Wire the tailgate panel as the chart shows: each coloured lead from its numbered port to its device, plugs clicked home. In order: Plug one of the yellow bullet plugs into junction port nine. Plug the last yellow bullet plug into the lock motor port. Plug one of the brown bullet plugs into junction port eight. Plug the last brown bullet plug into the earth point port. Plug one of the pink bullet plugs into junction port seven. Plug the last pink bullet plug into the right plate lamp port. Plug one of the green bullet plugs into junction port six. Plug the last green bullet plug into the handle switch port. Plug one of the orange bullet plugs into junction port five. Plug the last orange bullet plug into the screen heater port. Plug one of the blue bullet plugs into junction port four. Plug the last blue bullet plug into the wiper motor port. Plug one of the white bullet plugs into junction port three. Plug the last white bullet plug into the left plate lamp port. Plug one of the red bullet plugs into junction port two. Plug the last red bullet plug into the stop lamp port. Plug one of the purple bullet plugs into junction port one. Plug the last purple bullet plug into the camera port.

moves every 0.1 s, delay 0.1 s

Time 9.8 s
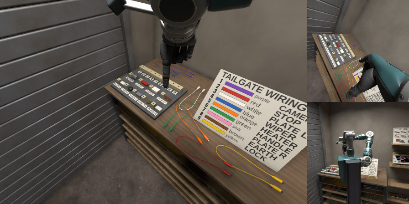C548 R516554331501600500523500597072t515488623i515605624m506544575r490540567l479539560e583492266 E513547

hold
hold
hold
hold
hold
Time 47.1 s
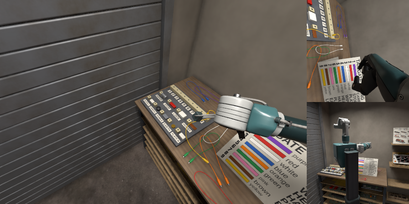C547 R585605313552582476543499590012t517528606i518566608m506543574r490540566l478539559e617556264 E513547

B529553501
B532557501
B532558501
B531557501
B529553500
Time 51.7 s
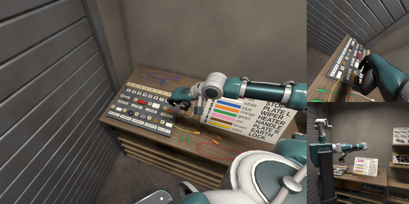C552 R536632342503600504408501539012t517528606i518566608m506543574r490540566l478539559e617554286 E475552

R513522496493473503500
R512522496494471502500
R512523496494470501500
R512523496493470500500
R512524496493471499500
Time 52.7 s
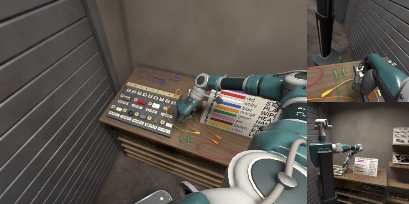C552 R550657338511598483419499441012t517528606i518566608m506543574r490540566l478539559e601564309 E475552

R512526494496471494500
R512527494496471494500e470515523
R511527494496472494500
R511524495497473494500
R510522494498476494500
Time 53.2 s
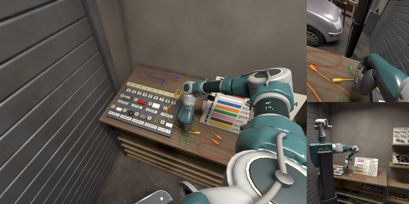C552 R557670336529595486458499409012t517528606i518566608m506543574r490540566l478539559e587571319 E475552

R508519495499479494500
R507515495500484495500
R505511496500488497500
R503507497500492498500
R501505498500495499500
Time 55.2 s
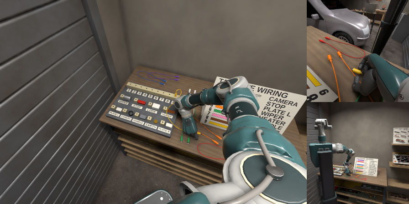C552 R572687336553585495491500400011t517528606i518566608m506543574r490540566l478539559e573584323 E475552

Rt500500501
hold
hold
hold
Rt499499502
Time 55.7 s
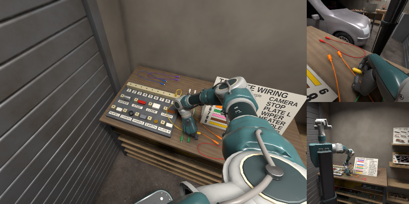C552 R572687336553585496492500400011t518529605i518566608m506543574r490540566l478539559e573584323 E475552

Ri500495500
Rt499499501
R502501497i500495500
R502500497i501495500
Rt500500501i500499500
Rt501505500i501496498m500500499r500500499
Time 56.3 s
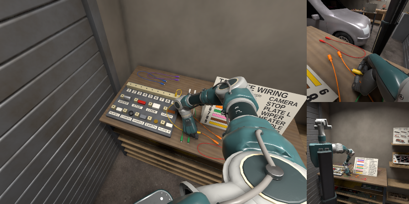C552 R572687336553585496491500400008t517528605i518559608m506543574r490540566l478539559e573584323 E475552

R501500498t501512497i501491495m500500497r500500497l501501498
Rt502517493i503485491
R500500498t502516493i503486492m500500497r500500497l501501497
Rt501516493i503486492m500500497r500500497
Rt501516492i503485491m500500497l500500498
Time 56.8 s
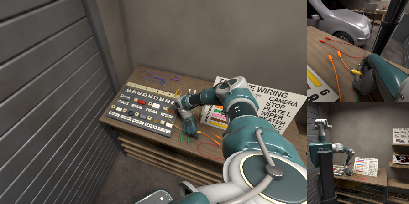C552 R572687336553585495491500400001t519534605i519557607m507543571r490540562l479540556e573584323 E475552

Rt501516491i503484490m500500497r500500497l500500498
Rt501516491m500500497l500500498
R500497498500502500500
R500487498500506502500i503483489m500500497r500501497l500501498
R500475500501510503500
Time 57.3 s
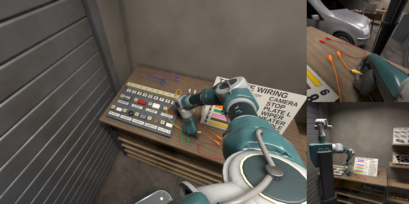C552 R572686335553585494489500401000t519535606i519557608m507543566r490540559l479540554e575583323 E475552

R498465503502516505500
R495462504502521507500t501517490m500501498r500501499l500501499e526477494
R491463508502526508500e523479493
R488467510503529508500
R486471512504530508500i504483489m500501500r499501499l500500499
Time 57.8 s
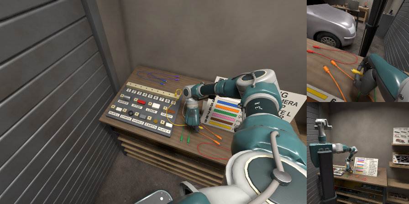C552 R569669338539590481456500410000t518535606i518557608m507544563r490542557l478542551e588571319 E475552

R485474512506530508500
R483476512507530508500
R482479512507530507500
R481482513508530506500
R479485514508530505500
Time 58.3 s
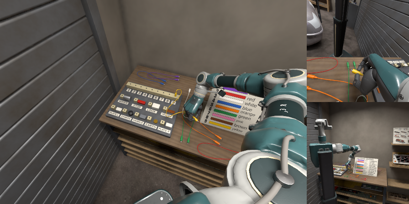C552 R560658345515596478416500446001t518535606i518557608m507545563r490543556l478542551e599565310 E475552

R478487514509530504500e516489485
R477489514509530503500
R476491514510530502500
R475494514510530501500
R475496515510530499500
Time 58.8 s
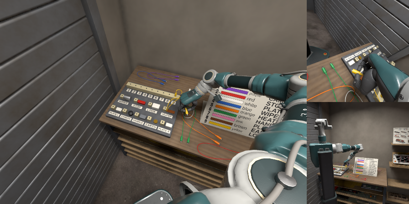C552 R547653354501599490400500496001t518535606i518557608m507545563r490543556l478542551e607561303 E475552

R475497515510529498500
R477497512509524498500
R480498509508518498500
R483498508507516498500
R483498507507515497500
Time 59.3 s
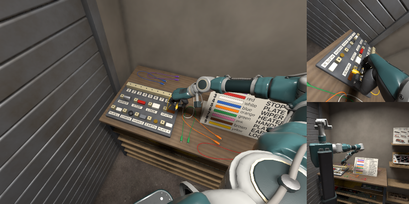C552 R537652362503600505408501538001t518535606i518557608m507545563r490543556l478542551e607560303 E475552

R484498506507514497500
R484499505507512496500
R485499506507512496500
R482499508508514494500
R476498513511519490500
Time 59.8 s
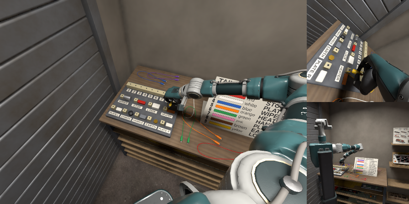C552 R529651366512598515419501559001t518535606i518557608m507545563r490543556l478542551e603562307 E475552

R470498517514522486500
R467498519516521483500
R467499519517519480500
R468499518517516478500
R470500516516514476500
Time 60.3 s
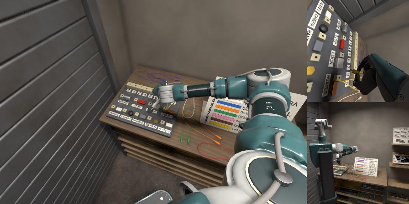C552 R516650376545585529444501583001t518535606i518556608m507545563r490543556l478542551e578574324 E475552

R473502514513513476500e427518522
R476505513511512477500
R480509511509510480500
R486515507507508483500
R493518503505506488500
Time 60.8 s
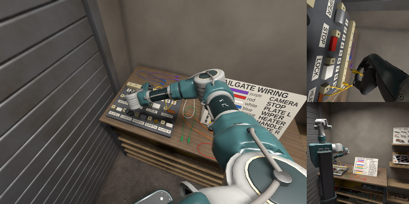C552 R505651384577555531462500593001t518535606i518556608m507545563r490543556l478542551e546584330 E475552

R497517500503504492500
R500512499
R500506499501500498500
hold
hold
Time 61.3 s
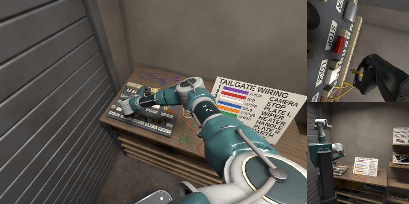C552 R504658385584545530467500594001t518535606i518556608m507545563r490543556l478542551e539589328 E475552

hold
R498505498501500498500
R497511497502500496500
R495516496504500494500
R494517497505500494500
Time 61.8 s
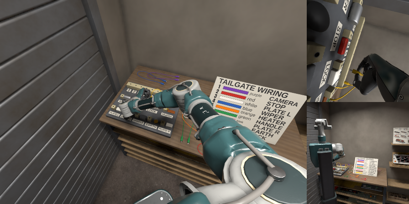C552 R503661384586540531467499594001t518535606i518556608m507545563r490543556l478542551e534592326 E475552

R496516497503500496500
R499511498
R501508499
R500508498500500500500
R499507498
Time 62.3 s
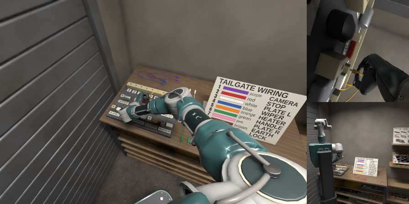C552 R502667384588536532467498594001t518535606i518556608m507545563r490543556l478542551e529597323 E475552

R499507498
hold
hold
hold
hold
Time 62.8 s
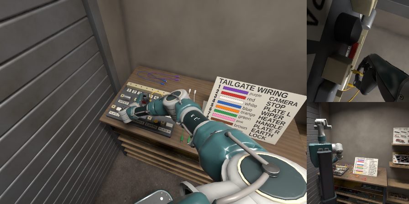C552 R502669385588536532467497594000t517535606i518557608m507545563r490543556l478542551e528598323 E475552

R499503498
R499504497500500501500e497499500
R499506497
R500507497500499501500
R500508497t505516490r500501500
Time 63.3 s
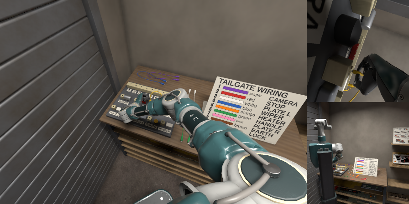C552 R502669385587537532467496594001t515535606i518557609m507545563r490543556l478542551e528597323 E475552

R501509497
R501510497
R500507498
hold
hold
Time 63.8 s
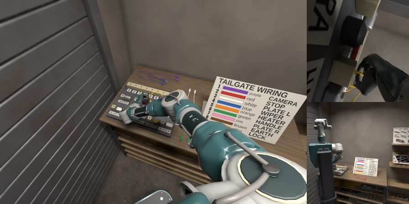C552 R502671385587537533466496594001t516535606i518557608m507545563r490543556l478542551e527598323 E475552

R500505498t503513493i503487491
R499503498500500500500t501505498i501495498
R499501498t500499500i500501500
R499498499t501499500
R500496499t501498501i500502500
R499494498t501497500i500502500
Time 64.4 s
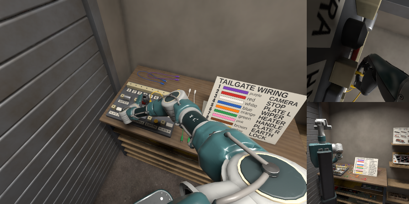C552 R502670384587537533466496594003t515534606i518558609m507545563r490543556l478542551e528598322 E475552

R498492498t500494500i499507500m500499502r500499501l500499501
R497490498t501493501i499507499m500499505r500500503
R495483496500501500500t501497500m500498507r500499505l500499504
R492475495t501500500m500499507r500497505l501499503
R491463496499502501500m500500506r500498506l501499506
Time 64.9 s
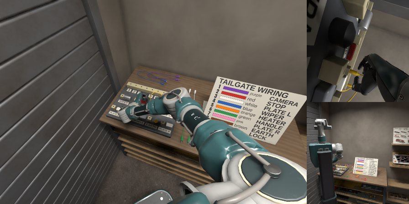C552 R500663383587538532467496594012t517527606i517566608m507543570r490542561l478540554e529594324 E475552

R492453497499504501500e506475513
R494443498499506502500r500500502l501499504e506470515
R496438499499508502500r500500502l500500502e506468514
R497435499499509503500e506469512
R498435500499509503500l500500501e505469510
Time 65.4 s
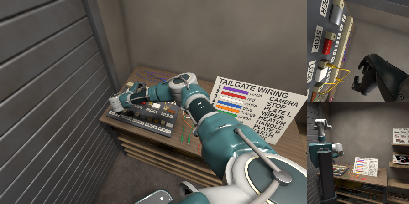C552 R497639383588541523476496597012t517528606i517566608m507544574r490540565l478539559e534579331 E475552

R503436501499510503500e508470508
R512439503499511503500e510468508
R527448508499511504500e520467507
R542460512499512504500e529468505
R554475515499511504500e538479501
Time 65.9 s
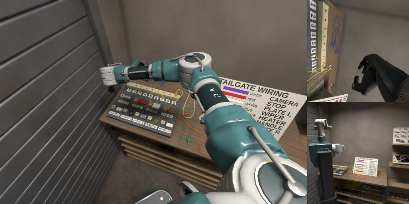C552 R505609385588548507494497600012t517528606i517566608m507544574r490540566l478539560e543563335 E475552

R558487516499510504500e542489497
R560494517500510504500e540495495
R560496517500509503500e538497493
R560496516500509503500e536495492
R561496516500509504500
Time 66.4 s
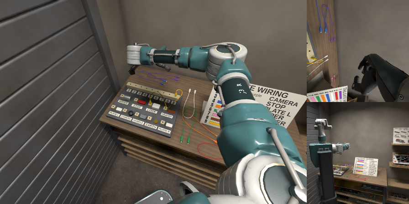C552 R535604393584554491512499599012t517528606i517566608m507544574r490540566l478539560e563559332 E475552

R561495517501509504500
R561495517501509503500
R561496516501509503500
R561496516501509503500e520497490
R561496516501508504500e515496494
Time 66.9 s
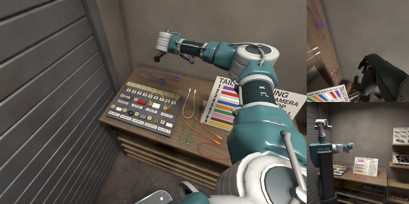C552 R566602402577559477528500596012t517528606i517566608m507544574r490540566l478539560e577557327 E475552

R559495516501508504500e511497494
R553496514501507503500e505500498
R545496512502506502500
R532497508502505501500
R521497505501503501500
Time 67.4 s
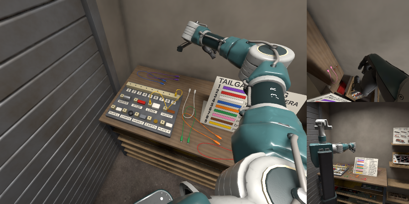C552 R593601410570564468541501591012t517528606i517566608m507544574r490540566l478539560e580556325 E475552

R509498501
R502499499
hold
hold
hold
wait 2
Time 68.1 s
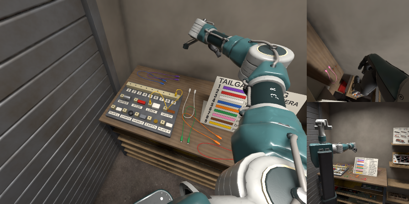C552 R597601411569564467543500590012t517528606i517566608m507544574r490540566l478539560e580556325 E475552

R499498497
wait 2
R499499498
hold
B497498503
B492494507
B485490513
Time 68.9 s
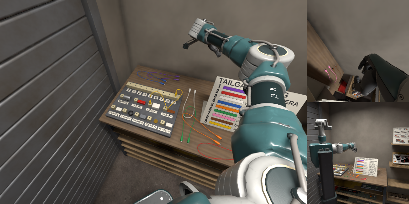C552 R597601411569564467543500590012t517528606i517566608m507544574r490540566l478539560e581556325 E475552

B478486518
B472482523
B467478528
B463474532
B458471536
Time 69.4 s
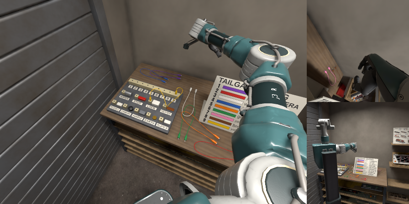C552 R598600411569564467543500590012t517528606i517566608m507544574r490540566l478539560e581556325 E475552

B454467540
B450465544
B446462547
B443460550
B441458552
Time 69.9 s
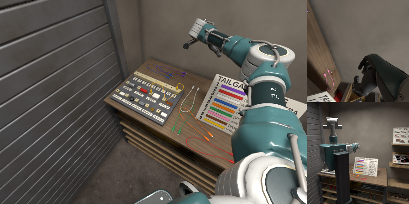C552 R598601411569564467543500590012t517528606i517566608m507544574r490540566l478539560e582556324 E475552

B440457553
B439456554
B438455555
B438455555
B438456554
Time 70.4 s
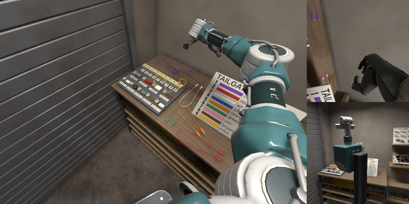C552 R597601411569564467543500590012t517528606i517566608m507544574r490540566l478539560e581556325 E475552

B440457552
B442459551
B444460549
B447463547
B451465543
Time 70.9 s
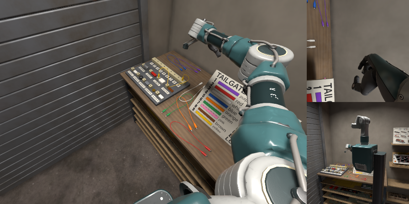C552 R597601411569564467543500590012t517528606i517566608m507544574r490540566l478539560e580556325 E475552

B455468539
B459471536
B463475532
B469479527
B474483522
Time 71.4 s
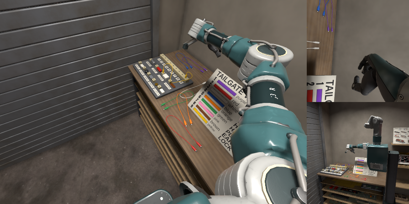C552 R597601411569564467543500590012t517528606i517566608m507544574r490540566l478539560e579556325 E475552

B481488517
B486492512
B493495506
hold
hold
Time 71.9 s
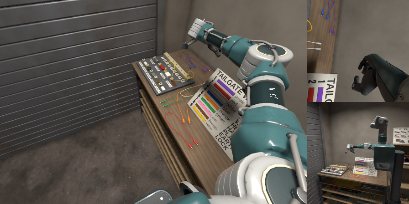C552 R597600411569564467543500590012t517528606i517566608m507544574r490540566l478539560e579556326 E475552

hold
hold
hold
hold
hold
